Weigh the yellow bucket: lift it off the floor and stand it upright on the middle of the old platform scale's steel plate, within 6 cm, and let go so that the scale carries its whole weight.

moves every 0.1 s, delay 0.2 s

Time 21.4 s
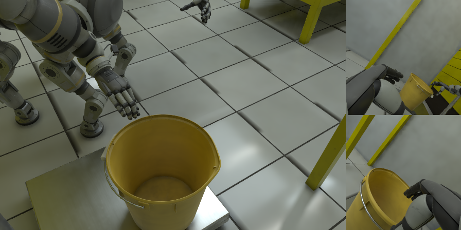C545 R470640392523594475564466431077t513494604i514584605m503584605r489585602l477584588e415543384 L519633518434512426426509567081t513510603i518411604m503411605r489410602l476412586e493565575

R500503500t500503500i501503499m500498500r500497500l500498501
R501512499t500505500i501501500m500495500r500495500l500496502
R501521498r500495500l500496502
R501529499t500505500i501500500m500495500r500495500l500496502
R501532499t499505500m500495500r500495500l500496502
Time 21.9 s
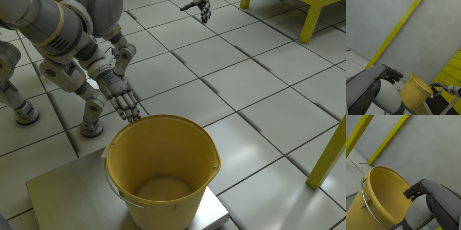C545 R471645392523594475564466431071t513499605i515585605m503580605r490581602l477581590e416547386 L519633518434512426426509567081t513510603i518411604m503411605r489410602l476412586e493565575

R501529500t499505500i501499500m500495500r500495500l500496502
R501523500t500505500i501498500m500495500r500495500l500496501
R500517500t500504500i501497500m500495500r500495500l500495501
R500511499t500504500i501497500m500495500r500495500l500496500
R501505499t500504500i501497500m500495500r500495500l499499499
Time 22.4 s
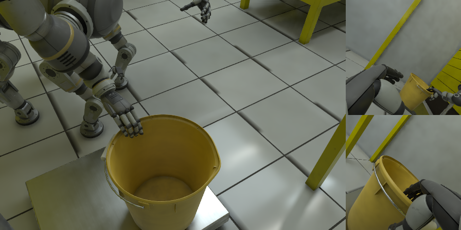C545 R471659392523594475564466431059t513506605i516582606m503573605r490573602l477572593e419556395 L519633518434512426426509567081t513510603i518411604m503411605r489410602l476412586e493565575

R501502499t500504500i501497500m500495500r500495500l499505499
R502501498t500504500i501497500m500495500r500495500
R502500497t500504500i501497500m500495500r500495500
R503499497t500504500i500497500m500495500r500495500
R502500497t500504500i500497500m500495500r500495500
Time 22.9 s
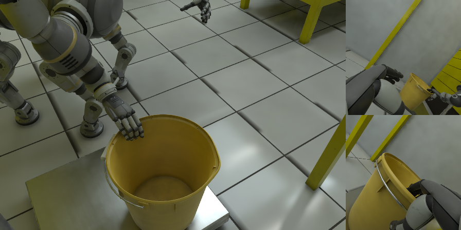C545 R472661391523594475564466431047t513511605i518577606m504565605r490566602l477574592e420557396 L519633518434512426426509567081t513510603i518411604m503411605r489410602l476412586e493565575

R502500497t500504500i500497500m500495500r500495500
R502500498t500504500i500497500m500495500r500495500
R503500498t500504500i500497500m500495500r500495500
R502500498t500504500i500496500m500495500r500495500
Rt500504500m500495500r500495500
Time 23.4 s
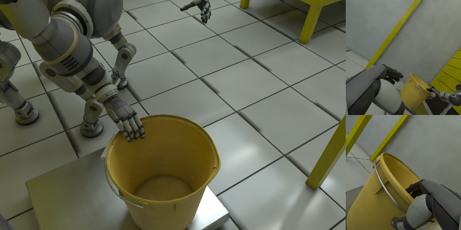C545 R473661389523594475564466431035t513517605i518572606m504557605r490558602l477575592e420557396 L519633518434512426426509567081t513510603i518411604m503411605r489410602l476412586e493565575

Rt500504500i500496500m500495500r500495500
Rt500504500i500496500m500495500r500495500
R500500500t500504500i500496500m500495500r500495500
Rt500504500i500495500m500495500r500495500
Rt500504500i500495500m500495500r500495500
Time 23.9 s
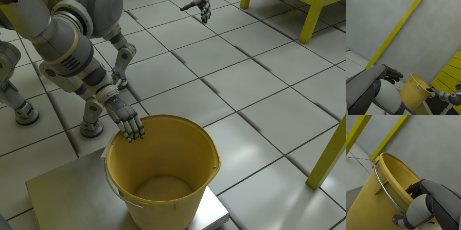C545 R473661389523594475564466431023t513523605i518567606m504550605r490550602l477575592e420557396 L519633518434512426426509567081t513510603i518411604m503411605r489410602l476412586e493565575

Rt500504500i500494500m500495500r500495500
Rt500502500i500494500m500495500r500495500
Rt500499500i500494500
Ri500493500r500500499
Ri500493500
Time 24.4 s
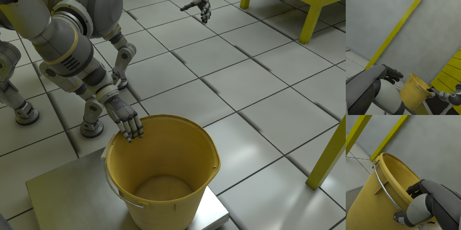C545 R473661389523594475564466431013t513525605i518558606m504543606r489545603l476575592e420557396 L519633518434512426426509567081t513510603i518411604m503411605r489410602l476412586e493565575

Ri500493500
Ri500493500
Ri500493500
R498499500500499500500i500493499
R494497500500497500500t500509498i500495498m500497499
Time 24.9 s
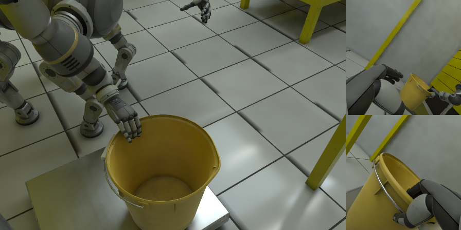C545 R474661389523594475564466431008t513524605i518548606m504542606r490546602l476575592e420557396 L519633518434512426426509567081t513510603i518411604m503411605r489410602l476412586e493565575

R488496499500496500500t502521493i499491496m500494497r500498499
R483496498500494500500t503531486i499487493m501491495r500496498l501499500e496491491
R478497498500491500500i499485492m501489493r501495498
R474497497500490500500i498484491m501488493r501494498
R471498497500490500500t502523489m499488493
